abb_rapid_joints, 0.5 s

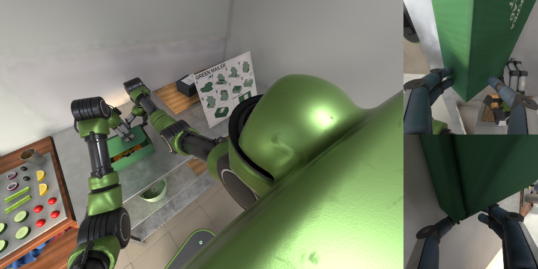R joints 11 48 52 -2 -104 -86, 726 -260 905, 10 61 -79, 24 75 61, 24, tips 0 -21 146, 12 20 147, -12 20 147. L joints -35 44 81 -1 -82 -155, 617 -195 1025, -8 -25 -96, 96 -26 -1, 63, tips 0 40 145, 12 -40 147, -12 -39 147. Torso joints 585. Base. Head -50 52. Camera 84 -59 1583, 39 -47 -79, -77 -64 0
T_ROB_R: MoveAbsJ [10.7,48.2,51.7,-1.9,-104.1,-86.5], vmax, fine, tool0;
T_ROB_R: g_MoveTo 24.4;
T_ROB_R: Set_thumb [0.0,-21.3,145.6];
T_ROB_R: Set_index [11.5,20.2,146.9];
T_ROB_R: Set_middle [-11.5,20.3,146.5];
T_ROB_L: MoveAbsJ [-35.2,43.5,80.9,-1.5,-82.4,-154.9], vmax, fine, tool0;
T_ROB_L: g_MoveTo 62.6;
T_ROB_L: Set_thumb [0.0,40.4,145.3];
T_ROB_L: Set_index [11.5,-39.9,146.9];
T_ROB_L: Set_middle [-11.5,-38.5,146.5];
Set_torso [584.8];
Set_base [0.0,0.0,0.0];
Set_head [-49.9,52.0];

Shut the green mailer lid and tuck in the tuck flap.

T_ROB_R: MoveAbsJ [10.7,48.3,51.7,-1.9,-104.1,-86.5], vmax, fine, tool0;
T_ROB_R: g_MoveTo 24.9;
T_ROB_R: Set_thumb [0.0,-21.4,145.1];
T_ROB_R: Set_index [11.5,20.8,147.0];
T_ROB_R: Set_middle [-11.5,20.5,146.6];
T_ROB_L: MoveAbsJ [-35.9,39.5,84.9,-4.0,-78.0,-154.1], vmax, fine, tool0;
T_ROB_L: g_MoveTo 53.8;
T_ROB_L: Set_thumb [0.0,35.1,144.8];
T_ROB_L: Set_index [11.5,-36.0,146.4];
T_ROB_L: Set_middle [-11.5,-34.9,146.1];
Set_base [0.1,-0.2,0.0];
